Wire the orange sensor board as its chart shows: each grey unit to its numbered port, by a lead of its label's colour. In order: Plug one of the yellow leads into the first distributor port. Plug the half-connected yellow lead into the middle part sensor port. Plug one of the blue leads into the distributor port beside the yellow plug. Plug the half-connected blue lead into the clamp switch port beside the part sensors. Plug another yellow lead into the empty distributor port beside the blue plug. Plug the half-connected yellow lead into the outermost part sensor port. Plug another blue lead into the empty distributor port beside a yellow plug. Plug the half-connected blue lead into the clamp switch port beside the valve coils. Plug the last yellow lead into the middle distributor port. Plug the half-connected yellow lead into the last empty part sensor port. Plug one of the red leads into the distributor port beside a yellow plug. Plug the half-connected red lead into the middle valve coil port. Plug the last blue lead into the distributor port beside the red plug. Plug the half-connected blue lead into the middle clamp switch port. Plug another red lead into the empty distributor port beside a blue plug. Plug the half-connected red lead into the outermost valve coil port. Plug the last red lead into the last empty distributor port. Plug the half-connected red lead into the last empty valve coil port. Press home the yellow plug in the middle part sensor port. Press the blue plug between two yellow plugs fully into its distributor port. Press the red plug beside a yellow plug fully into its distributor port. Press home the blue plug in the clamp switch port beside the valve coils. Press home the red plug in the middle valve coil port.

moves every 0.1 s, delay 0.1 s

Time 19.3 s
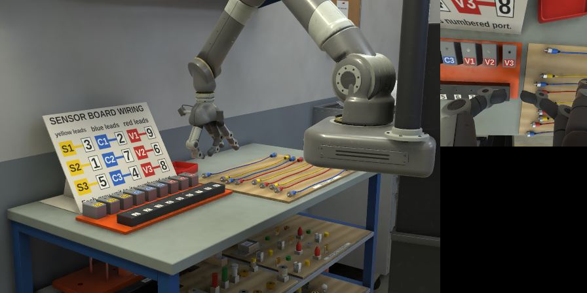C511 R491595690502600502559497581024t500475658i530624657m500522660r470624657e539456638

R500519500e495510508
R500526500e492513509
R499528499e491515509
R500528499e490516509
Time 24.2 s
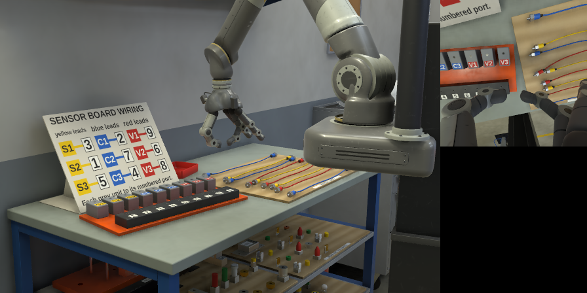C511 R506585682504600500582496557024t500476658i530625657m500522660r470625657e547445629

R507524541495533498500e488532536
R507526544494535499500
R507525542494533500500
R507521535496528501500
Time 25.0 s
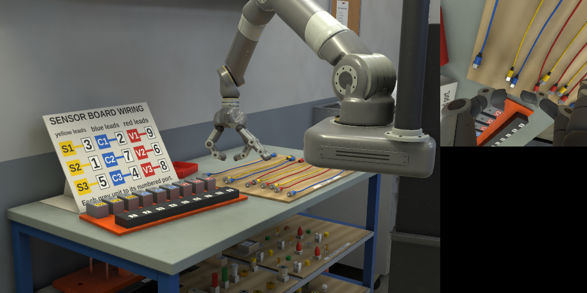C511 R511602710499599483598497478024t500476658i530625657m500522660r470625657e541470654

R500502503
R500501501501501500500
hold
R500500500500500500500
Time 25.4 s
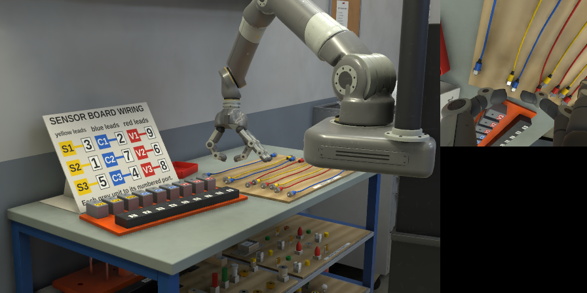C511 R511603713498598483596497472024t500476658i530625657m500522660r470625657e541471655

hold
hold
hold
R500507500498500501500
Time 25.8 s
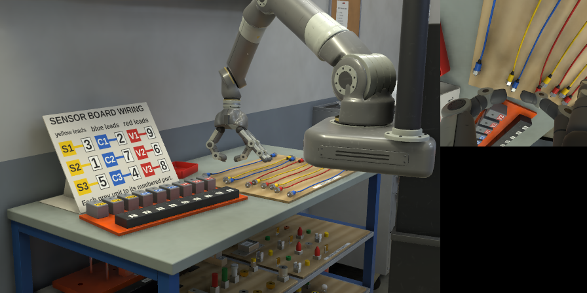C511 R511603713498598483596497472024t500476658i530625657m500522660r470625657e541471655

R501515500496501501500
R501522500495502501500
R500525500495502502500
R500523499
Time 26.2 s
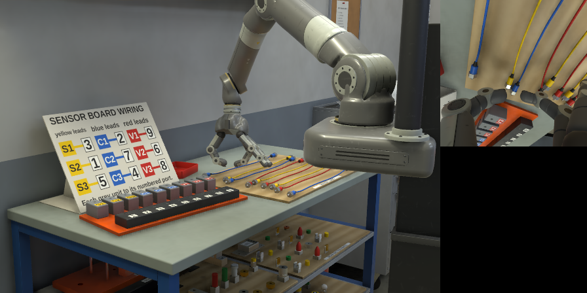C511 R511609713497597478596497471024t500476658i530625657m500522660r470625657e541477659

R501520500499501501500
R501515500
R502512499
R502509499
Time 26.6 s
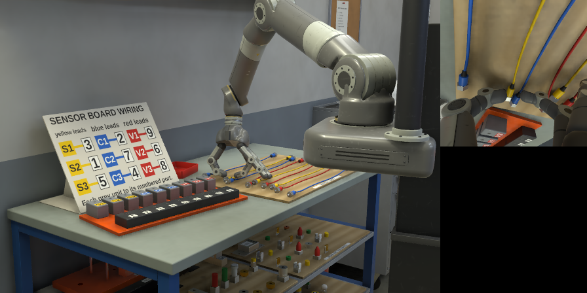C511 R511618713495597475595497470024t500476658i530625657m500522660r470625657e541483663

R502506499
R502505500m500501502
hold
Rt500499501m500502503
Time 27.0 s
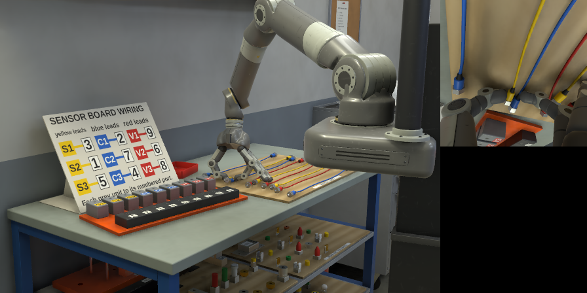C511 R512620712494597475595498470023t500476657i530625657m500522658r470625657e541484664

hold
hold
Rt500504500m500497502
hold
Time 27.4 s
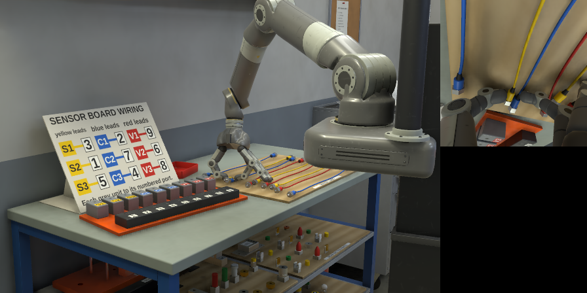C511 R512620712494597475595498469022t500476657i530625657m500521658r470625657e541484664

Rm500501502
Rt500500499i500499501m500499501r500499501
Rt500503498i500496504m500494498r500496504
R500504500t500506497i500493506m500489496r500493506
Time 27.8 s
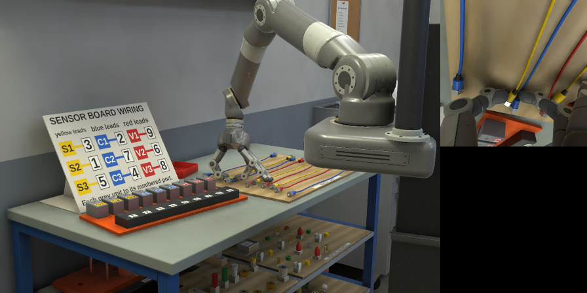C511 R512620712495597475595497469019t500479657i530625657m500520658r470625657e541484664

Rt500508497i500491507m500487495r500491507
Ri500489509m500488496r500490508
Rt500507498i500488509r500492506
Rt500506498i500489508
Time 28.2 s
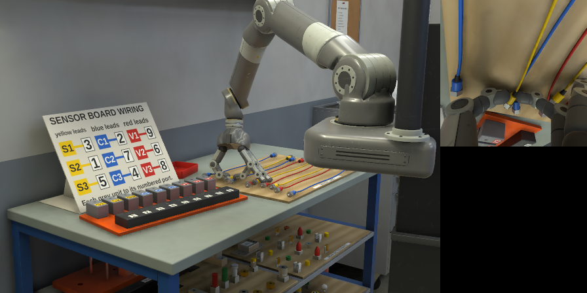C511 R513620713496597475595496469007t500482656i530620661m500513656r470614666e540485663

R498503499t500507497m500491496r500498501
R498500499t500508497i500490508m500489496
R497497499i500490507r500501499
R498492499t500508497m500488495
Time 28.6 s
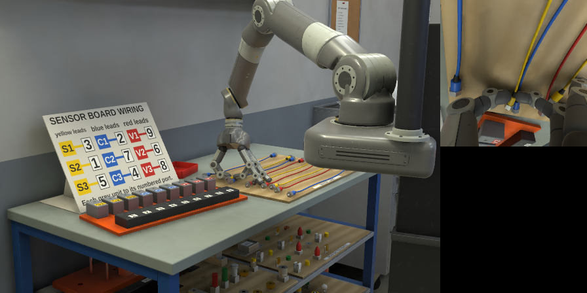C511 R513620713498597475595494469006t500484656i530617664m500513658r470605672e539485663

R499486500t500509496i500493505m500487494
R499482500e510487499
R500482500t500508497m500489495
R501485500t500505498i500502498m500493497
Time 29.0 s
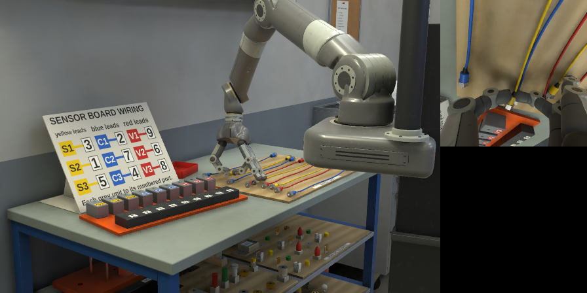C511 R512614712495597475595497470005t500484657i530605672m500513659r470603674e541480662

R500490500m500494497r500505497
R499495500i500503498
hold
hold
